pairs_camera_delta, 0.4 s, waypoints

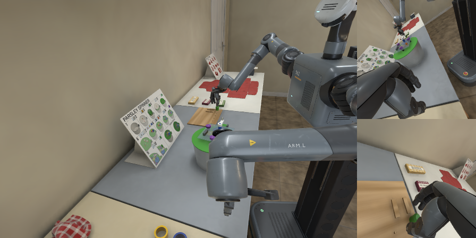R 271 -117 1423, 7 88 46, -32 -42 85, 39, tips 17 19 123, 26 75 125, 6 74 125, -13 40 66. L 133 237 543, 9 88 46, -9 47 -88, 31, tips 17 -23 123, 26 -70 125, 6 -70 125, -13 -40 66. Base. Camera 662, -7 -88 -47

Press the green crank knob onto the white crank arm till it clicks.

R: position x=+20 y=-5 z=+25 rotation rx=+0.5 ry=+3.4 rz=+1.7 grip=+1 thumb thumb_x=+0 thumb_y=+1 thumb_z=+0 index index_x=+0 index_y=+0 index_z=+0 middle middle_x=+0 middle_y=+0 middle_z=+0 ring ring_x=+0 ring_y=+0 ring_z=-1 | L: position x=+0 y=+1 z=+0 rotation rx=-0.2 ry=+0.2 rz=+0.1 grip=-1 thumb thumb_x=+0 thumb_y=+0 thumb_z=+0 index index_x=+0 index_y=+0 index_z=+0 middle middle_x=+0 middle_y=-1 middle_z=+0 ring ring_x=+0 ring_y=+0 ring_z=+0 | base forward=+0 left=+0 turn_left=+0.0
